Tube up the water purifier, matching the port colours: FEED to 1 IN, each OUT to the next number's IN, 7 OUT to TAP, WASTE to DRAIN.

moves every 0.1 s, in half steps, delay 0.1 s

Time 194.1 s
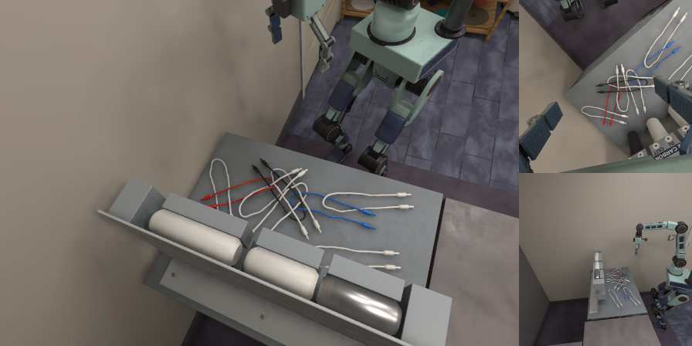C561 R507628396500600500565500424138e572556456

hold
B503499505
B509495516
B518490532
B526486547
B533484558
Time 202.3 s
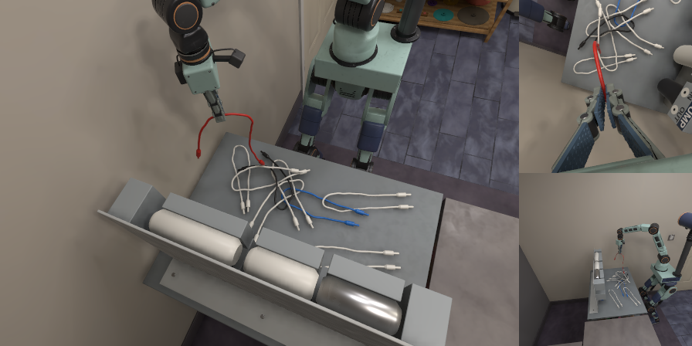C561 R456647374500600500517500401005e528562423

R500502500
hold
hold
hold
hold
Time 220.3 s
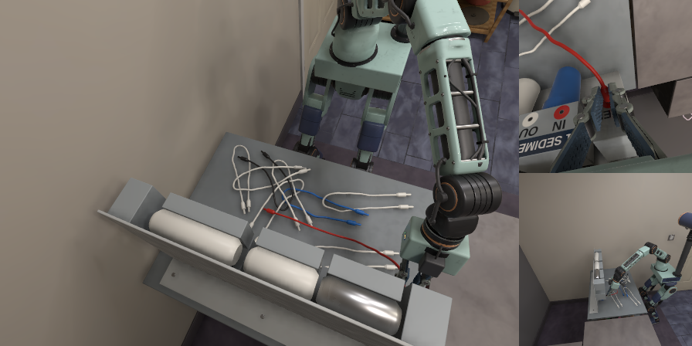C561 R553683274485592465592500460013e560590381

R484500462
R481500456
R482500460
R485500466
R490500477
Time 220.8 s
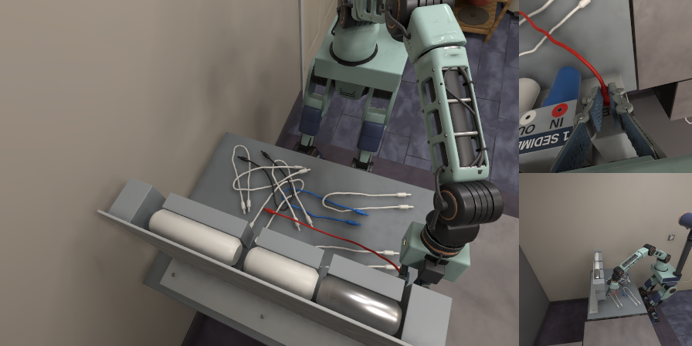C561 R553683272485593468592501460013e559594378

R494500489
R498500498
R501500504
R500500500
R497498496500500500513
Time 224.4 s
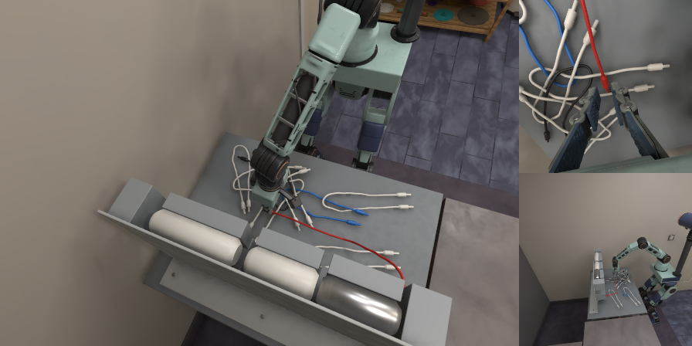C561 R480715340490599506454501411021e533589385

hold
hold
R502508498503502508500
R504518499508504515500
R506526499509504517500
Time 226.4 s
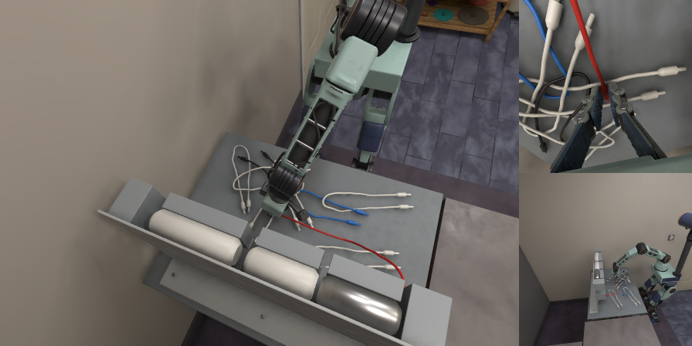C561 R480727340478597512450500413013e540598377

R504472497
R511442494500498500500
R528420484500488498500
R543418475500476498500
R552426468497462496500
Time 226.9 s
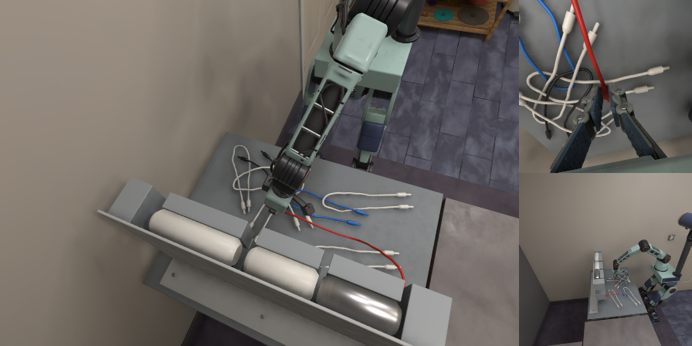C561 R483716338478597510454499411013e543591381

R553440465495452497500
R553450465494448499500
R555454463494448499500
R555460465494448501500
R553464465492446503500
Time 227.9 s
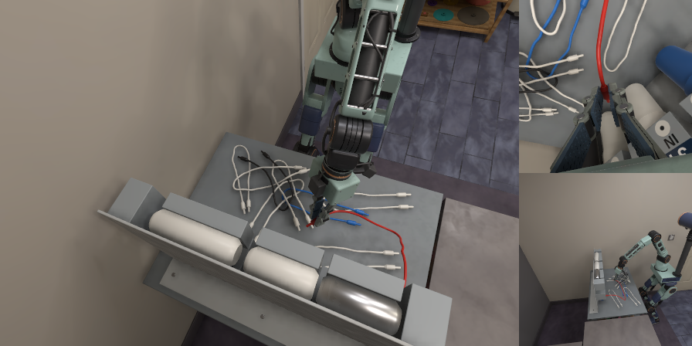C561 R514689318480595477550490414013e550571401

R555466463492450513500
R557464461492450515500
R560464458492450515500
R561466448493454517500
R559474438493458517500
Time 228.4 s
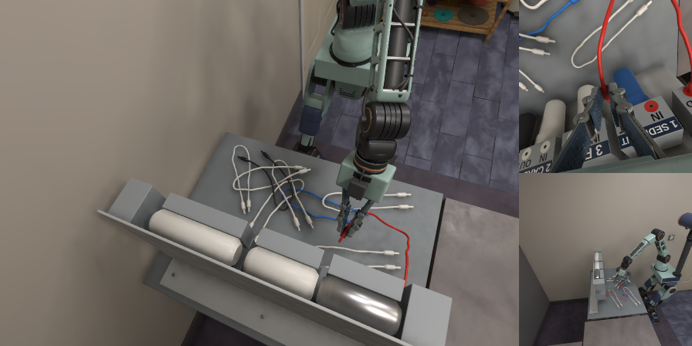C561 R530679307481590461586495449013e553567407

R545494426496474511500
R522514422
R504526437
R492528459
R491516481
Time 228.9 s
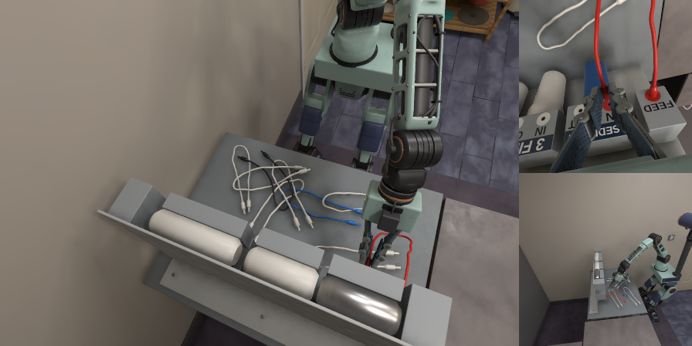C561 R537681289482588456593500463013e556574397

hold
hold
hold
hold
R498500498
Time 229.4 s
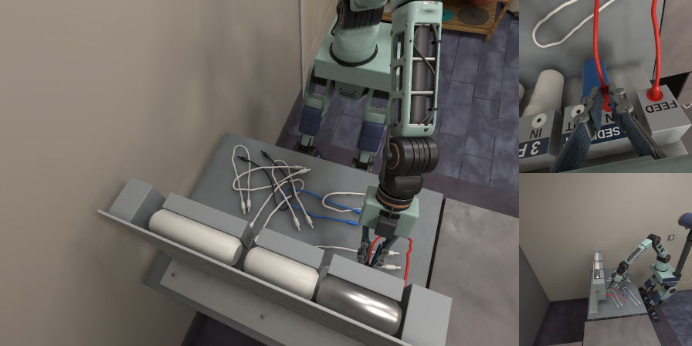C561 R537682288482588455593500463013e555576394

R495500493502500500500
R492500489504500497500
R492500485
R494500487
R496500488
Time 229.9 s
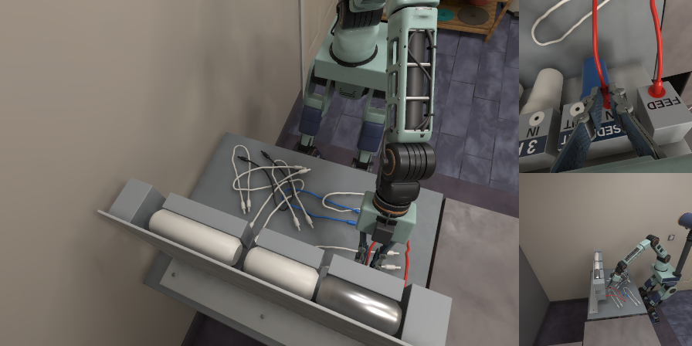C561 R535682285483589457593499462013e553577392

R496500488
hold
hold
R494498489
R491498481
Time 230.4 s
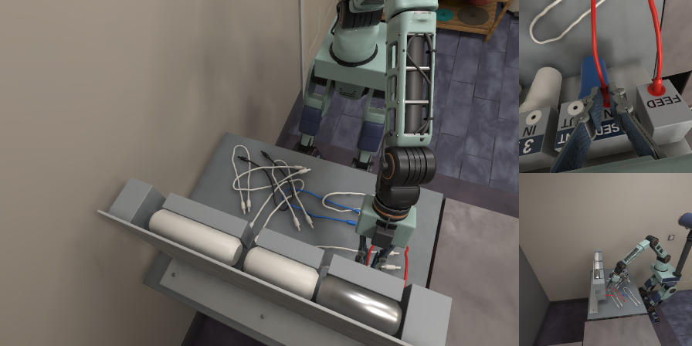C561 R535682284483589457593499462013e553579391

R486500474
R483500466
R482498464
R481498458
R481498458
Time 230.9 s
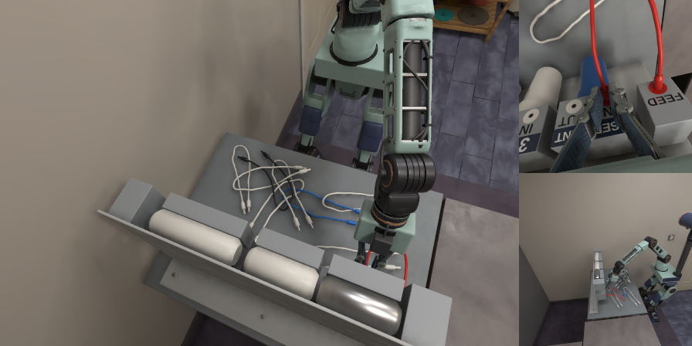C561 R534682282484591461593500462013e551582388

hold
R488496474
R494496489
R498496498
R501496504
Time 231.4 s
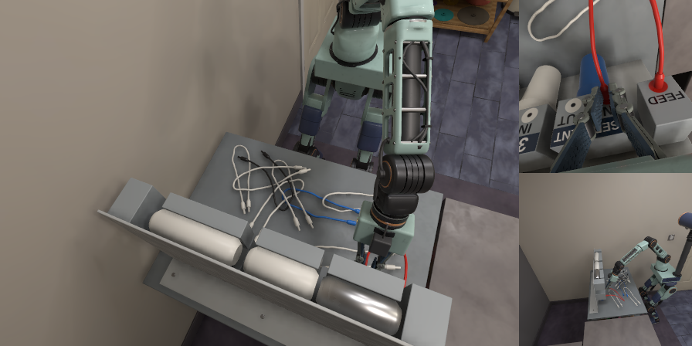C561 R533682281484590459593499462012e551581388

R500496500
R497496496500500502513
hold
hold
hold
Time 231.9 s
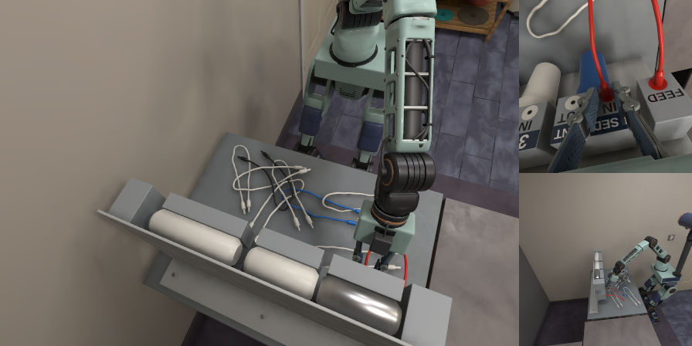C561 R533682281483589457593500462026e552580389

hold
hold
R512510522
R521520541
R517518534
R509514517
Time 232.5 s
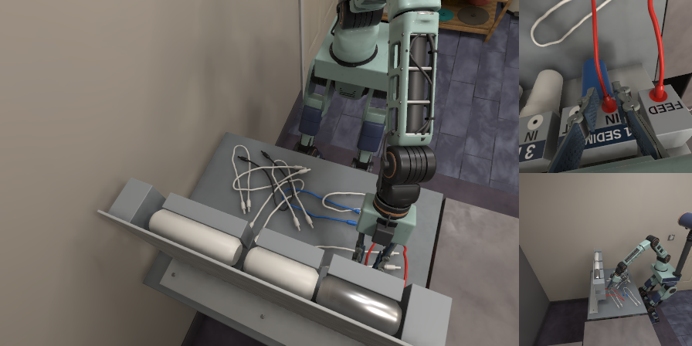C561 R535684285482589457593500462026e554578391

R501508504
R500502500
R500500500500500500483
hold
hold
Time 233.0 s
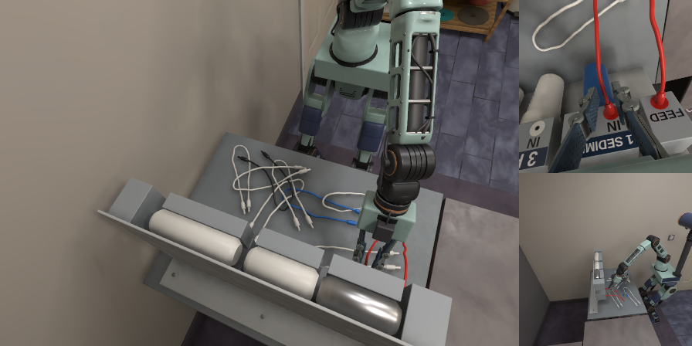C561 R536686287482589457593500462020e555578392

hold
R500500498
R497500494
R494500487
R493500481
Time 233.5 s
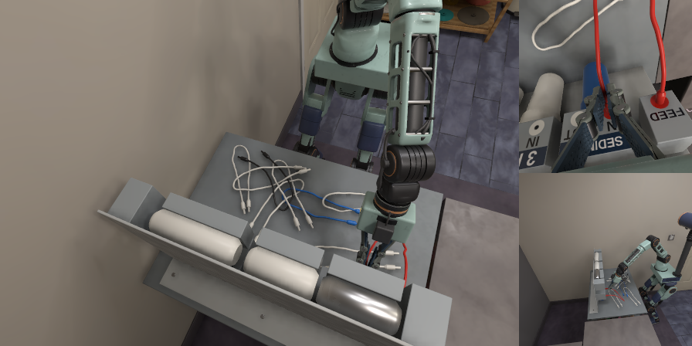C561 R536686287482589457593500462007e555578392

R490500477
R484500464
R483498454
R484496460
R487494468
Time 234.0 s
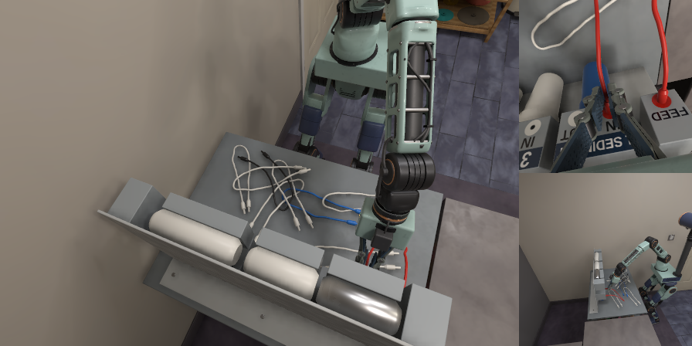C561 R535687285483590460593501462010e553581389

R494494485
R500494500
R504494510
R506496515498498500516
R506496513
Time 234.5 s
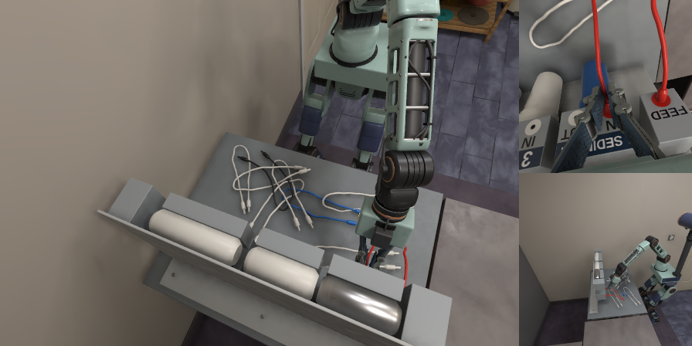C561 R535686285483589457593500462009e554579390

hold
hold
hold
hold
hold
R506478515
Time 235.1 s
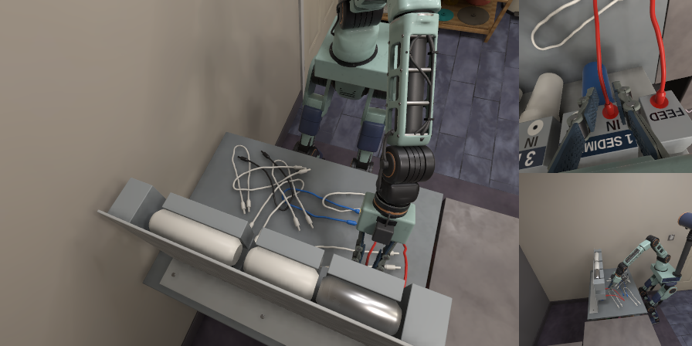C561 R536686287483589457593500463026e554578392

R515454532500498500500
R529448554504484501500
R542462572511470504500
R544476576515458506500
R543488570517452505500
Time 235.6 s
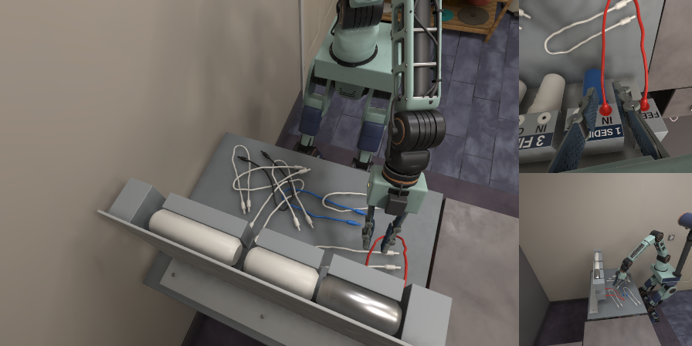C561 R543676300488590459598504478026e554569403

R541498567517448503500
R542502564516446501500
R540506561514446500500
R539512557512446500500
R537520555510446498500
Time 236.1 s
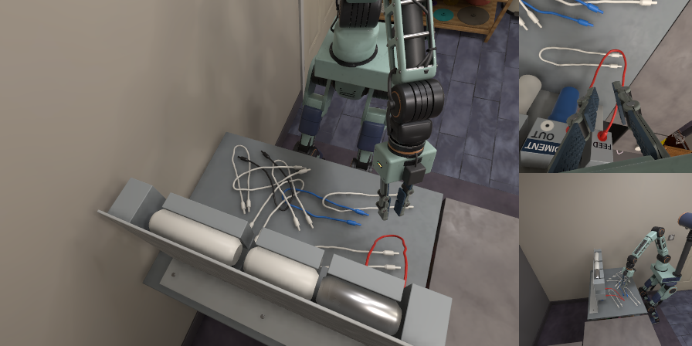C561 R554676317503595469596506528026e547563413

R539526553510444496500
R536534549507444495500
R533540543505446495500e459512486
R530548538505446493500e454520477
R527554532503446491500
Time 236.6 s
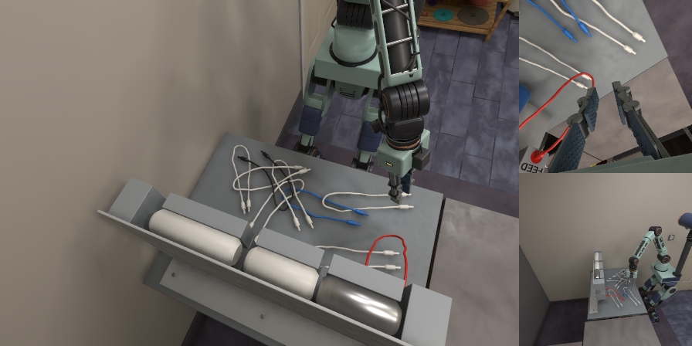C561 R564684331519596481569501572026e540564414

R526560526501446492500
R526564524496446490500
R526572522496446488500
R525576520494450489500
R523578515495458491500
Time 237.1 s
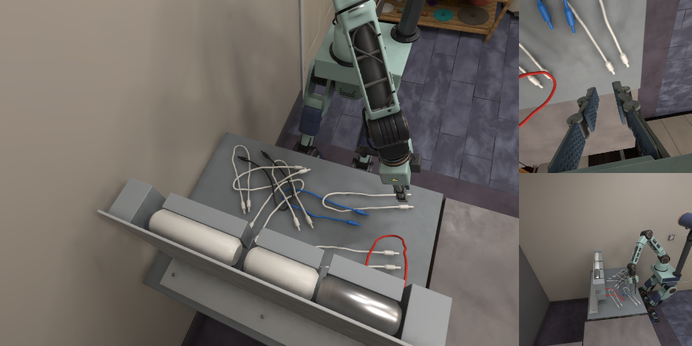C561 R572702338534594493525498597026e526574403

R520576511495468495500
R515564504497484496500
R510548502
R506526501
hold
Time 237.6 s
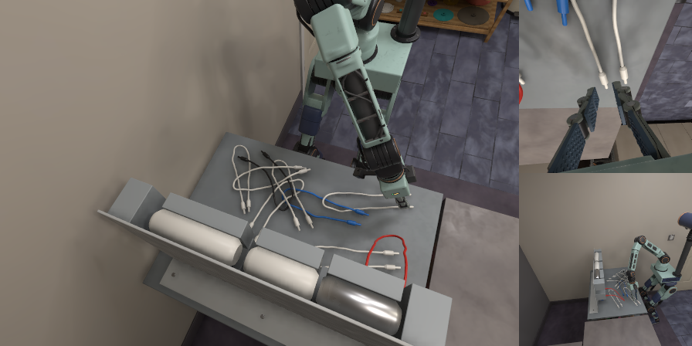C561 R576719340539592498506499600026e519588391

hold
hold
R504528497
R505552495498498500500
R508550497
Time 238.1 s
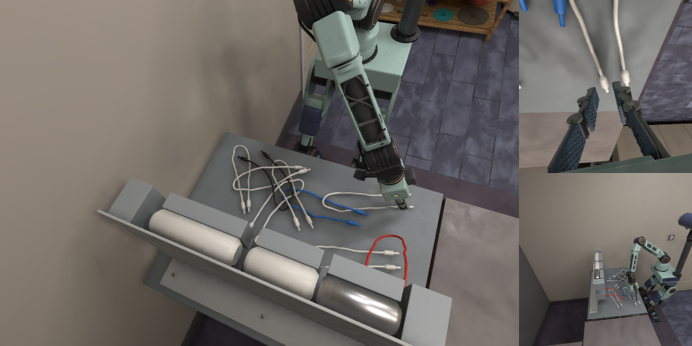C561 R577722340539592498506500600026e519590389

R506534499
R504520499
R502514500
hold
R500504500500500500474
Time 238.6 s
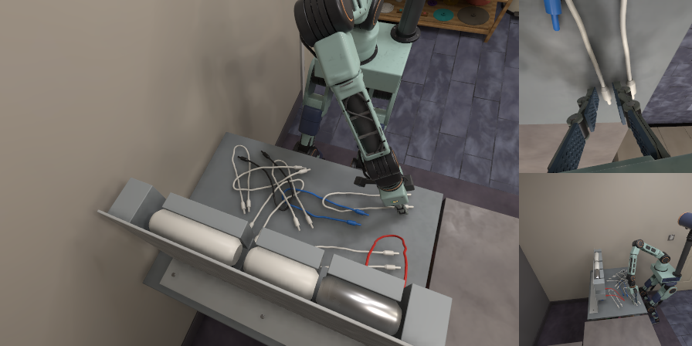C561 R578731339539592498505500600026e520597384

hold
hold
hold
hold
hold
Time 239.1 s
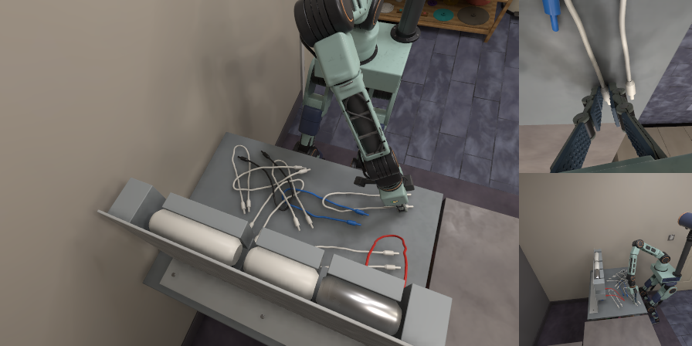C561 R578731339539592498505500600013e520597384

hold
hold
R496474499
R490442498
R485408496
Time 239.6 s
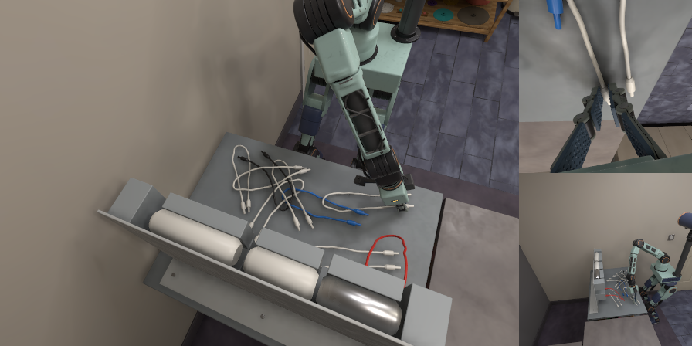C561 R577727339539592497505500600013e519595385

R485392492502502502500
R486386486505512503500
R487386482507524505500
R488390478507534507500
R490392475507540507500
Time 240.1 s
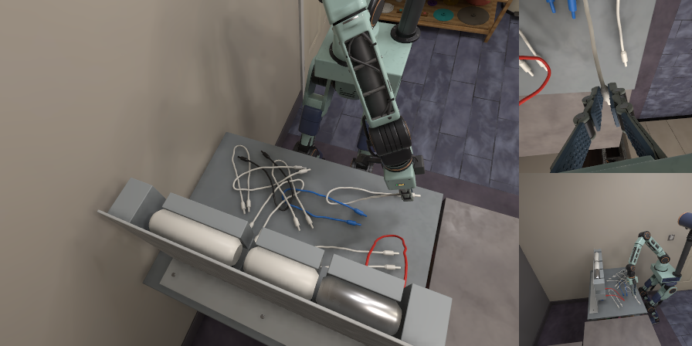C561 R573698336535594495519498598013e522578400

R492398475507542507500
R489398471507546509500
R492404473505546509500
R492404473503546508500
R490408475503548506500
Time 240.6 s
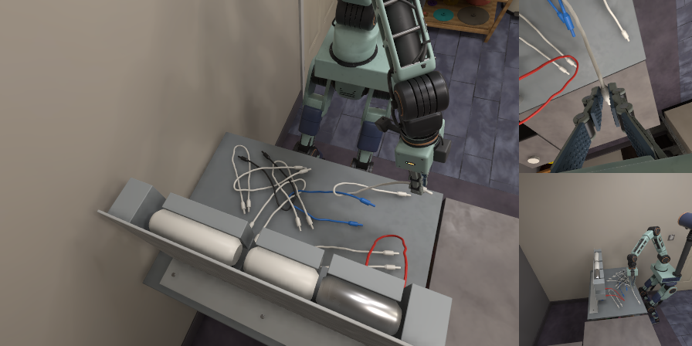C561 R570670328524596488557496582013e536565414

R490408475501550506500
R492408475499548506500
R492408475499548506500
R490410475499550504500
R488410474497550505500
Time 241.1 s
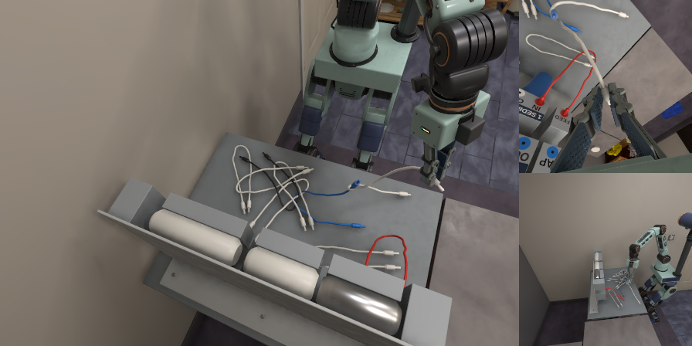C561 R568644322511597480588500547013e545560421

R481414471494548503500
R470422466492548503500
R450464463492548501500
R432514466492548501500
R429556473490546500500
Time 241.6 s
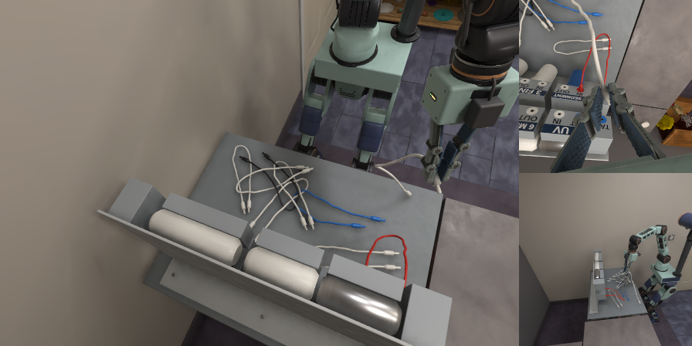C561 R558627313497596472600504502013e548560420

R437578484488544500500
R444588489488540500500
R442596489490538500500
R441598487492528499500
R441600483494516499500
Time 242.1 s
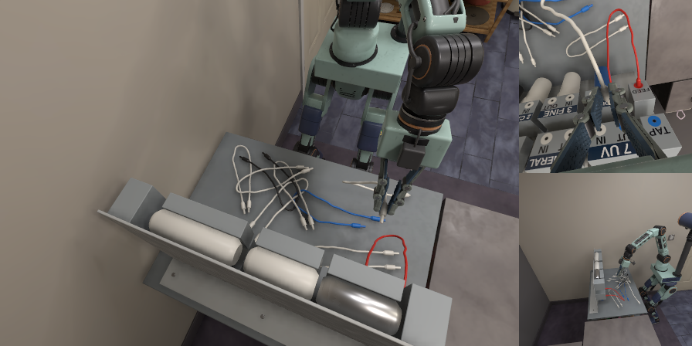C561 R541650308486593466593501464013e547561417

R440600477
R440600469500502500500
R451588459
R458576454
R471554458
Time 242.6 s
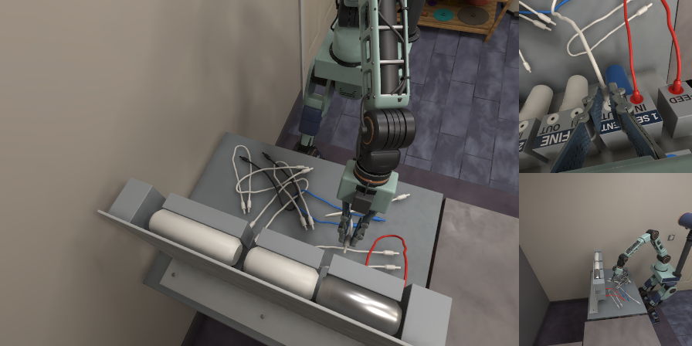C561 R526675300485593466591500459013e541569404

R483536466
R493516481
hold
R500498500
hold
